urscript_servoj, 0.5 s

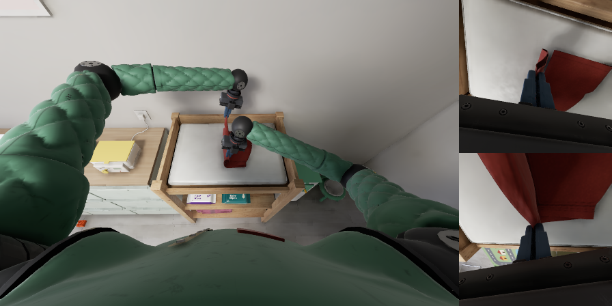R joints 38 33 -63 121 55 -90 69, 564 2 998, -1 27 -96, 5 -96 -27, 4. L joints 82 22 -99 92 78 -93 75, 778 15 1069, -2 26 -97, 5 -96 -26, 3. Torso joints 912. Base. Head 0 56. Camera 137 -1 1658, 55 0 -83, 0 -100 0
servoj([0.6645, 0.5728, -1.0923, 2.1042, 0.9669, -1.5728, 1.2099]) # right
rq_move(246) # right
servoj([1.4287, 0.3851, -1.7251, 1.6069, 1.3536, -1.6229, 1.3083]) # left
rq_move(247) # left
set_torso([0.912])
set_base([0.000, 0.000, 0.0000])
set_head([-0.0025, 0.9769])

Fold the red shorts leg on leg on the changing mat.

servoj([0.6327, 0.6034, -1.0698, 2.1047, 0.9828, -1.5069, 1.1719]) # right
rq_move(255) # right
servoj([1.4210, 0.3311, -1.7613, 1.5578, 1.3424, -1.6394, 1.3213]) # left
rq_move(241) # left
set_base([0.000, 0.000, 0.0002])
